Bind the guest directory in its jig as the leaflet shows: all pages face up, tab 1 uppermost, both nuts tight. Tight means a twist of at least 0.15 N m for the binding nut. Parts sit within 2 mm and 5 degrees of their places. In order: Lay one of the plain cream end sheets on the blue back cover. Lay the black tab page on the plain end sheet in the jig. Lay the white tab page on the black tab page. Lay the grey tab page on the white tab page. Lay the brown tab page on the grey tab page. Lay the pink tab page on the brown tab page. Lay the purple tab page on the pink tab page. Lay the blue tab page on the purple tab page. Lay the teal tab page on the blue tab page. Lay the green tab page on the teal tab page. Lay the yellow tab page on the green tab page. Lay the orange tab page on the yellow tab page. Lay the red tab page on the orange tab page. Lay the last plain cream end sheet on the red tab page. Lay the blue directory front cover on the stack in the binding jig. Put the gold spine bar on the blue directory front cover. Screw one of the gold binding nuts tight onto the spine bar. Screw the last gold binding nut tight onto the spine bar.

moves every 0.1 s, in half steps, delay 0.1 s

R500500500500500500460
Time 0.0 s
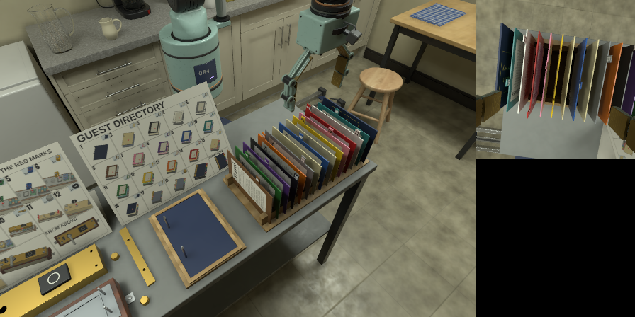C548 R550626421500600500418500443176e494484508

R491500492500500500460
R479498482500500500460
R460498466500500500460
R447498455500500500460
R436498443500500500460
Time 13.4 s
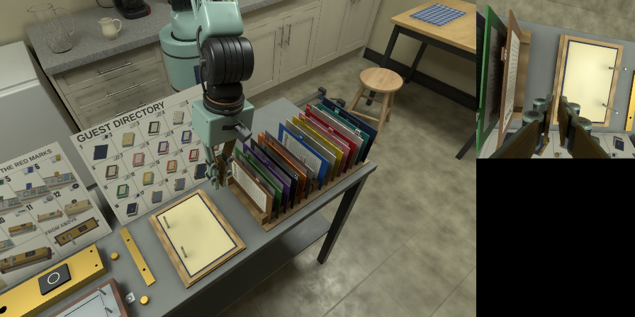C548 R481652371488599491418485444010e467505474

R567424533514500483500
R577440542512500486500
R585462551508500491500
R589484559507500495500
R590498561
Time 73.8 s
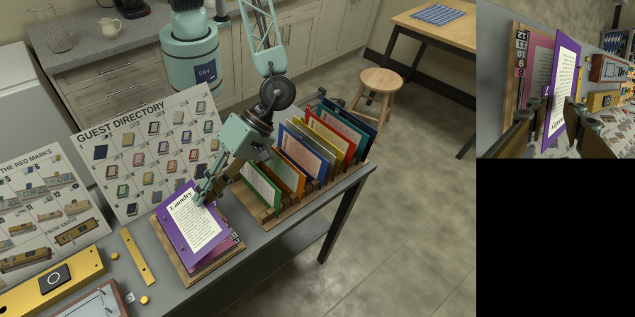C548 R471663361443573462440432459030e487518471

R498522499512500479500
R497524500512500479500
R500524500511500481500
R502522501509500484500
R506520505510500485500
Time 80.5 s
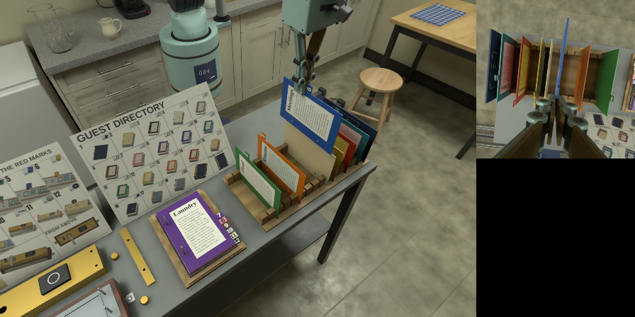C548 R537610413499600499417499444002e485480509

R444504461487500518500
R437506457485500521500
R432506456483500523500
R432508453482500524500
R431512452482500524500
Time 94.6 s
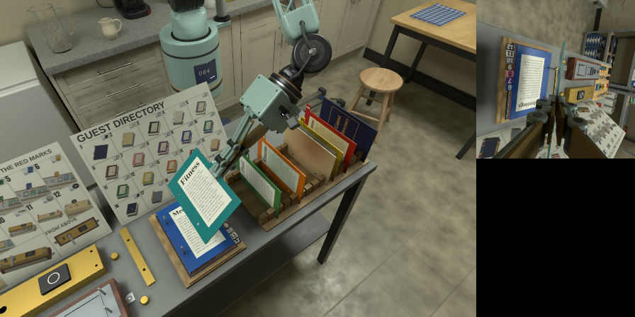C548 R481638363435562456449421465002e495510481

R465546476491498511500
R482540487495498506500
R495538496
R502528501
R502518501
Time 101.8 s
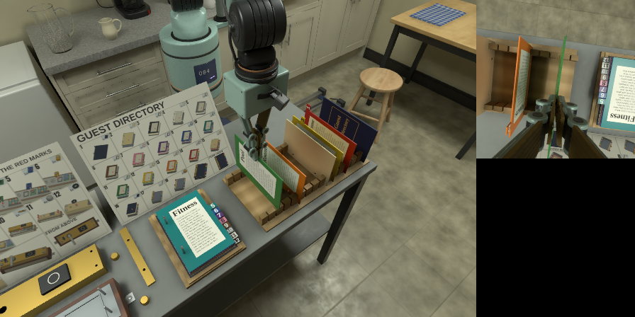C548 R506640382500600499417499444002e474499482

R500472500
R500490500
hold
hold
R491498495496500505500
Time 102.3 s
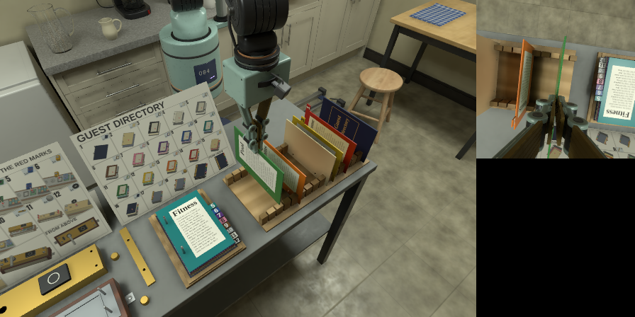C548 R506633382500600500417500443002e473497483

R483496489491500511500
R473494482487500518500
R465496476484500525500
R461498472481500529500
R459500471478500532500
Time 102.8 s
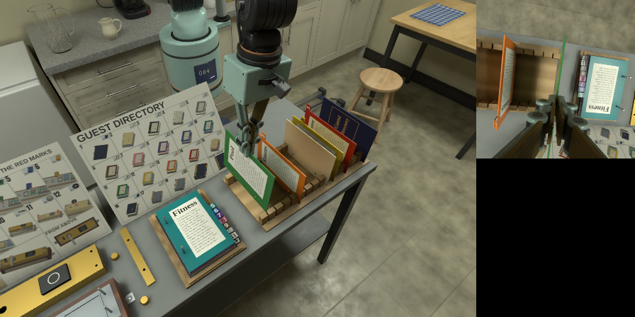C548 R499632378486599491419484444002e475496485

R458504472477500533500
R461508472477500533500
R462514473477500533500
R464518475477500533500
R464522475477500533500
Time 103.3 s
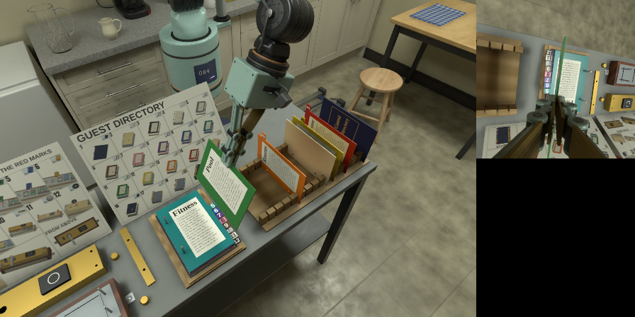C548 R488634370461588474427453450002e482497486

R462522473477500533500
R462526473477500533500
R464528472477498533500
R461530472478498532500
R462530473481500529500
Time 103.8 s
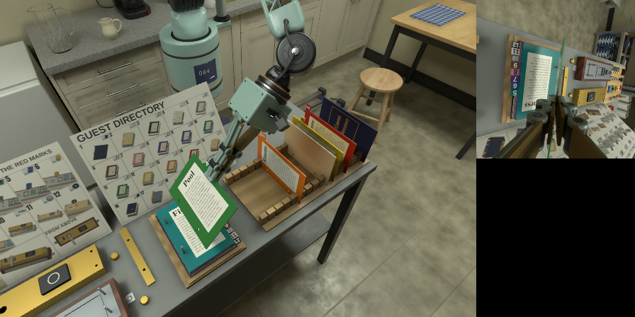C548 R478641363440568459444427462002e490506481

R471530478483500523500
R480532483487500518500
R488532492492498512500
R494534498
R499526502
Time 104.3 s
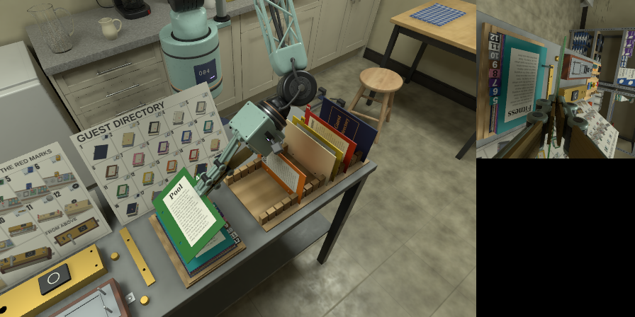C548 R472649359430553452456415470002e495519474

R500518500
R500512500
R500510500
R502510501
R502508501500500500524
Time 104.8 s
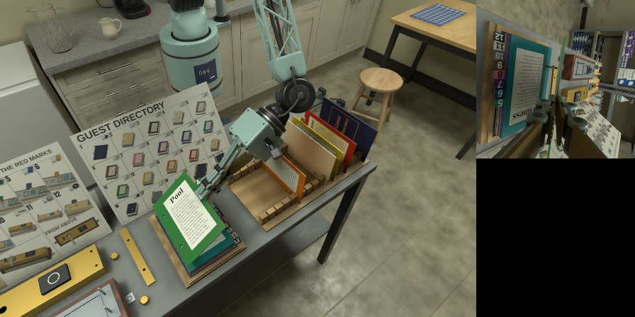C548 R472653359430553452457415470002e496522472

hold
R500500500
hold
hold
hold
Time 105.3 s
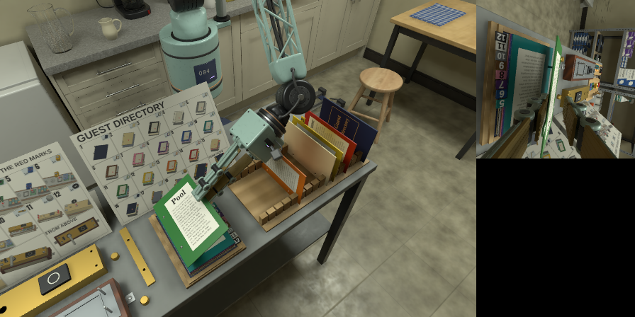C548 R472654359430553452457415470030e497523472

R500502500501500498500
R500508500502500494500
R500514500506500490500
R500516500509500486500
R500518500511500483500
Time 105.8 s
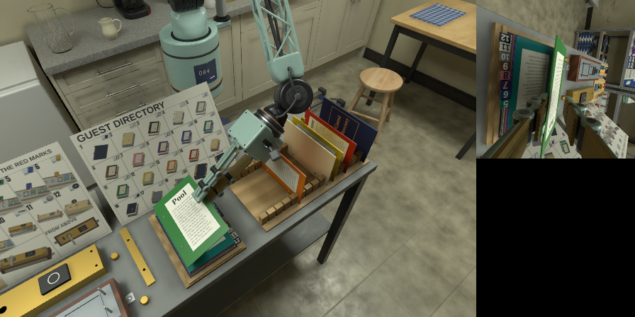C548 R472656359433558454453418468030e495522471

R500518500511500483500
R498518499513500482500
R498520499514500480500
R497518500512500479500
R496518499514500478500
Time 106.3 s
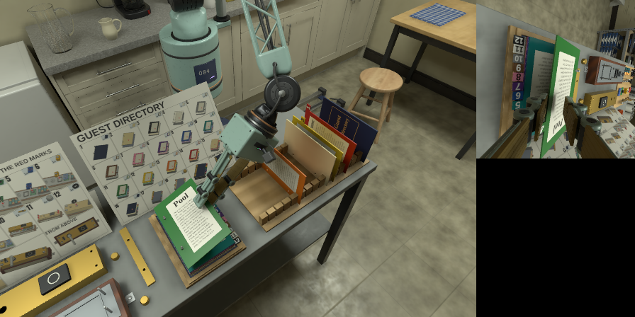C548 R472661359441570460442429460030e489519471

R497518497514498478500
R500518497514498478500
R500520500514500480500
R500520500511500483500
R502522501509500484500
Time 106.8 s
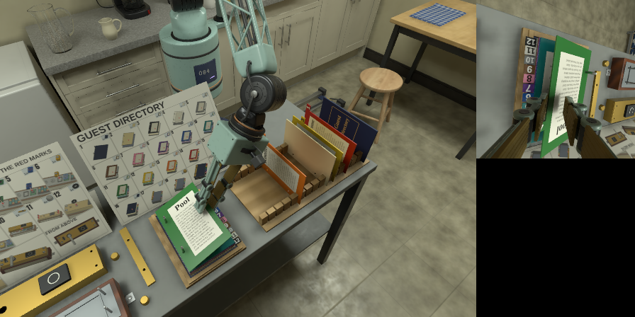C548 R472666359455584470430446452030e481518469

R506518505509500484500
R511514509510500485500
R515510510510500485500
R515506510509500486500
R509502508
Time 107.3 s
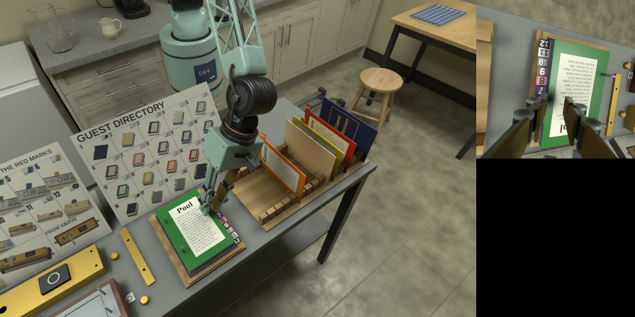C548 R474671360466592478424460449030e477518467

R505500504
hold
hold
R502480501504500493500
R505454504509500486480
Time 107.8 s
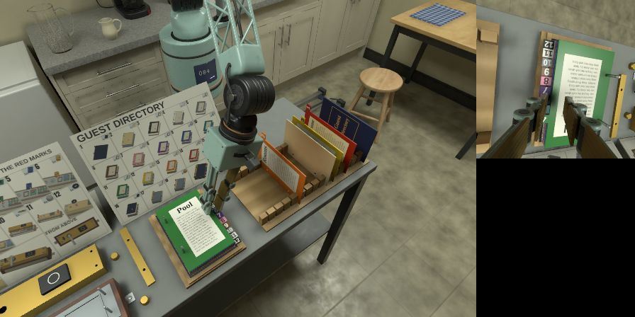C548 R476670361469593479423463448030e476518467

R514428512514500480500
R529418519518498476500
R544412529518500473500
R554412538518500473500
R565422544517500477500
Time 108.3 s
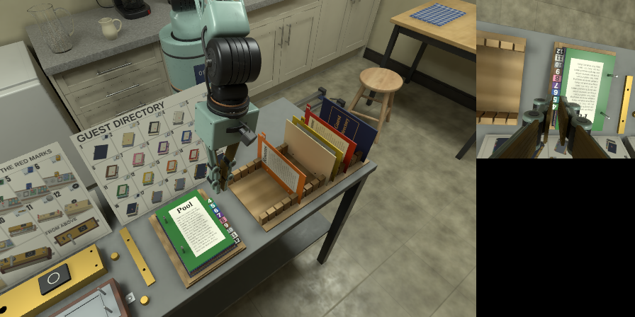C548 R483650366487599490418483445010e469508472

R571428549517500480500
R578448556513500485500
R586470560509500489500
R593488563
R595496565
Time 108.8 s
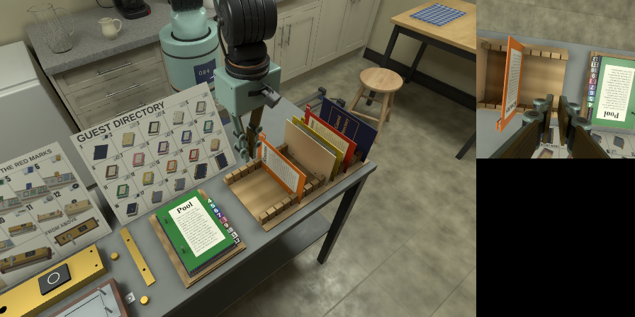C548 R503636381499600498417498444010e471498481

R592500565504500498500
R592500565
R593500563
R595500565
R593500563
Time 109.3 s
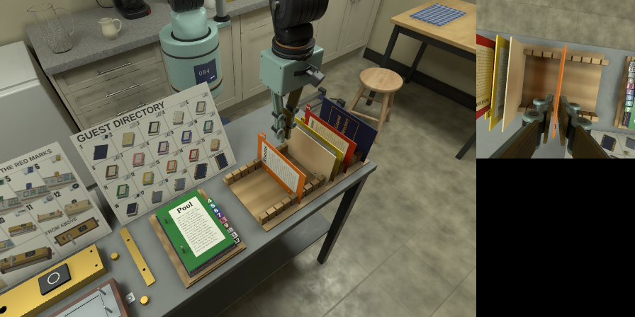C548 R528636398499600499417499444010e484494491

R592500562
R590500563
R586506560
R560526540
R532548522
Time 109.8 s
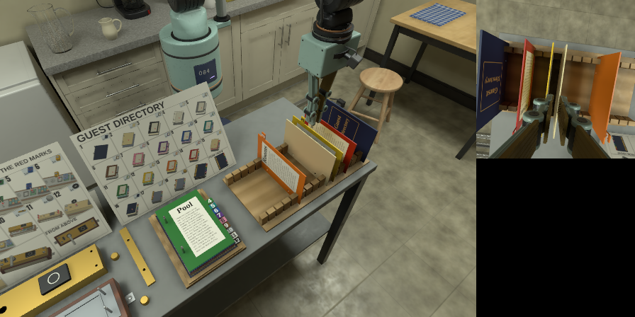C548 R550636413499600499417499444010e497492500

R512558508
R502556501
R497546500
R498540499
R500522500
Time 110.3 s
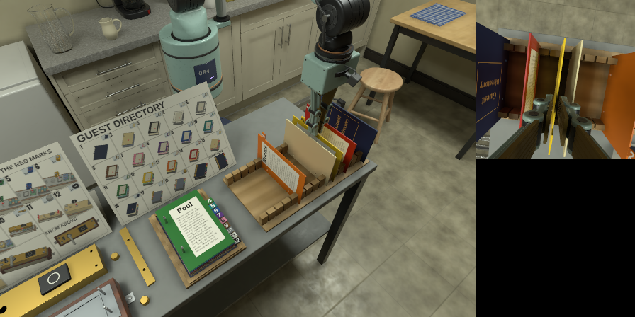C548 R554651416500600500417500444010e502497497

hold
hold
hold
R500500500500500500490
hold
hold
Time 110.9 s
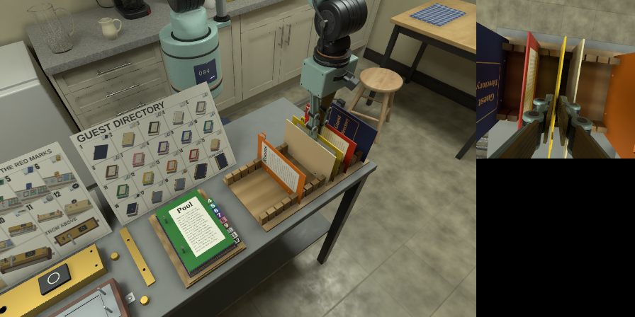C548 R554652416500600500417500444010e502498496

hold
hold
hold
R500496500
R500480500
R500458500
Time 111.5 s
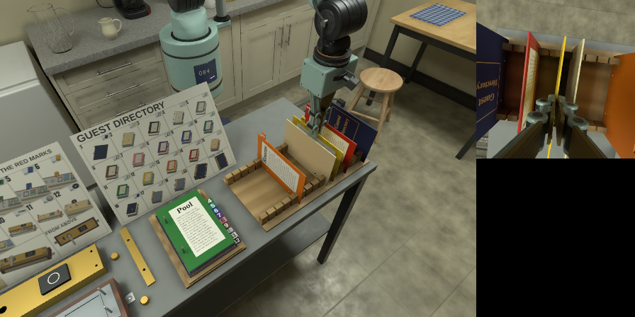C548 R554652416500600500417500444002e502498496

R500432500
R500414500
R500400500
R500396500
R500400500
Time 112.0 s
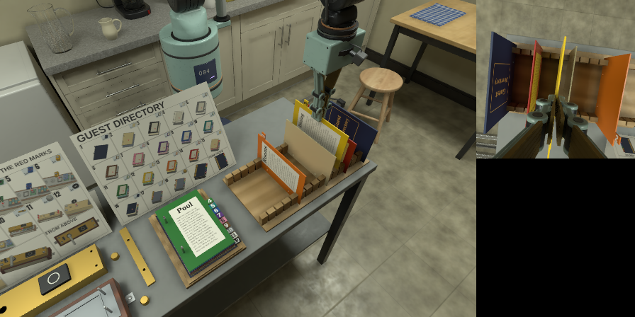C548 R554636416500600499417500444002e498490502

R500406500
R501424498
R501444498
R501472498
hold
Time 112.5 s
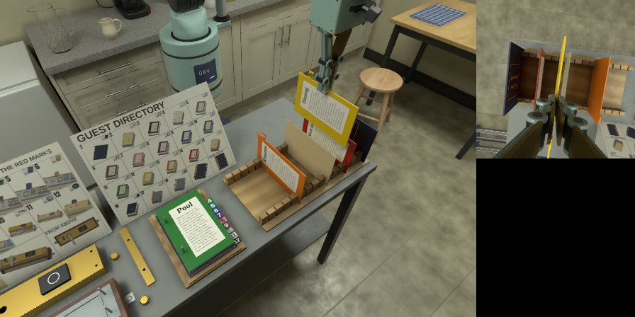C548 R554611416500600500417500444002e494484509

hold
hold
R488500492497500503500
R473500482495500506500
R456502471492500512500
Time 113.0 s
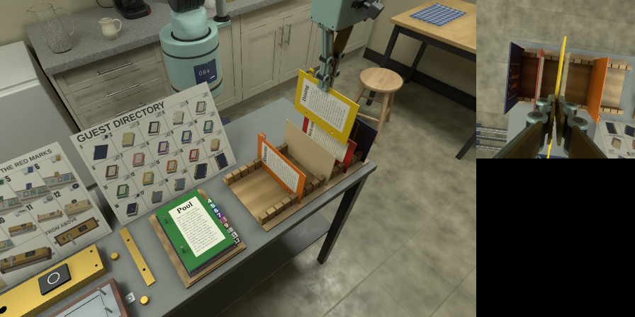C548 R554610415499600499417499444002e494484508

R447502463490500515500
R441504458487500518500
R435504456486500520500
R434506454486500520500
R432508453485500521500
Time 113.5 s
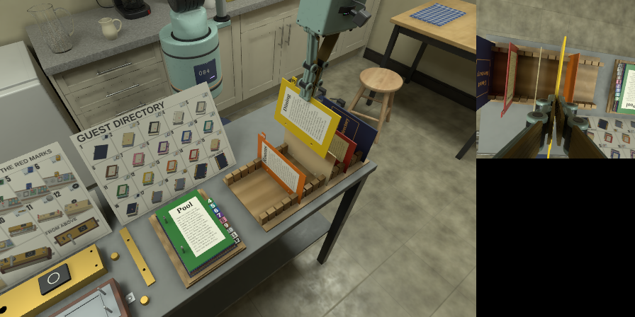C548 R539610405487599491418485444002e492484506

R431510452485500521500
R432510453485500521500
R432510453486500520500
R434512454486500520500
R432512453485500521500
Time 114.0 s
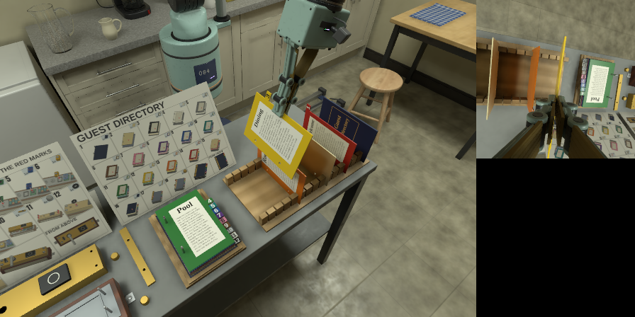C548 R521613393471594481422465447002e491486503

R432514453485500521500
R432518453485500521500
R434526452485498521500
R435534453483498523500
R435540456482500524500
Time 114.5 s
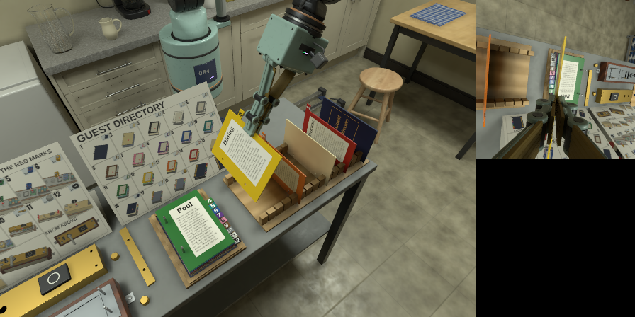C548 R503618380456585470430447452002e490491497

R437550457482500524500
R438560455482500524500
R440564457482498524500
R440564457482498524500
R443562459483498523500
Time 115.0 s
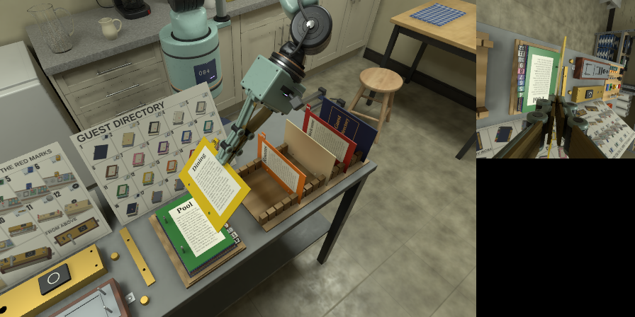C548 R487630369442571461441430460002e493502487

R447560460485498521500
R458554469489500517500
R470546480491498514500
R485540490
R494536498
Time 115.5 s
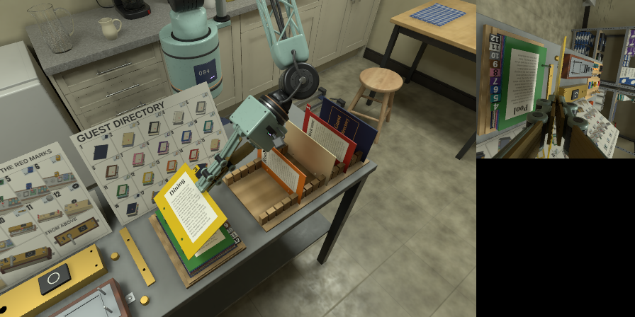C548 R473646359430554453455416469002e495517475

R500526500
R500518500
R500514500
R500512500
R502510501
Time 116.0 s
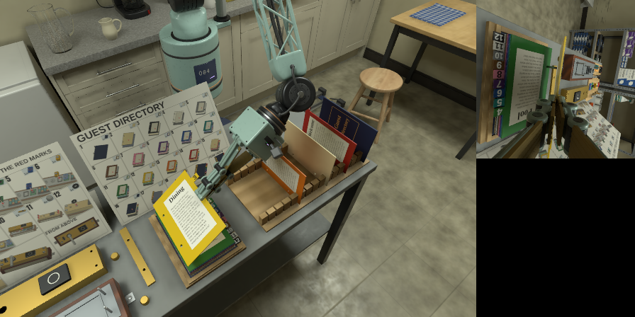C548 R472653359430553452456415470002e496522472

R502506501500500500524
hold
hold
hold
hold
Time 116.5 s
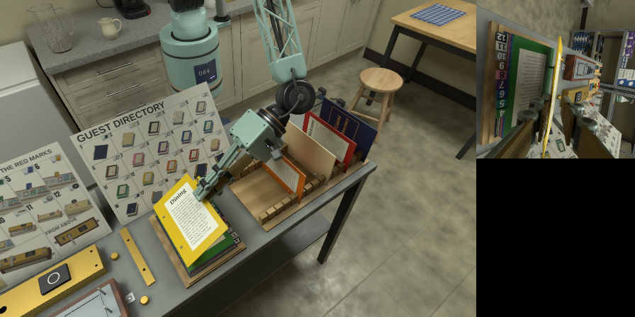C548 R472654359430553452457415470029e497523472

hold
R500502500
R500508500502500494500
R500514500508500488500
R499516502510500485500
R500518500510500485500
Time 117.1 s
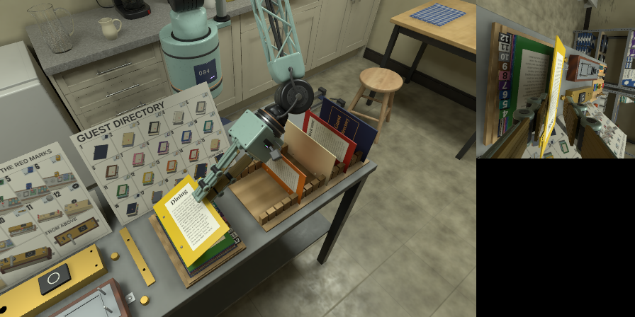C548 R472656359432557453453418468030e495522471

R500518500510500485500
R498518499511500483500
R498518499514500480500
R498516499514500478500
R496516499514500478500
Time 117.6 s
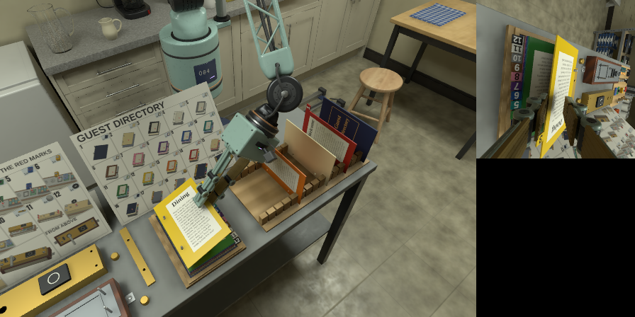C548 R472661359441570460443428460030e490519471

R496516499514500478500
R500516497514498478500
R498516499512498479500
R500520500513500482500
R503524503510500485500
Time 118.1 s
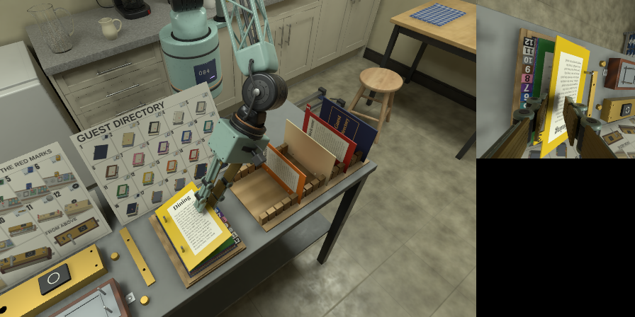C548 R472665359454583469431445453030e481517469

R506520505510500485500
R511512509509500484500
R515508510509500486500
R517504511508500488500
R512502508505500491500
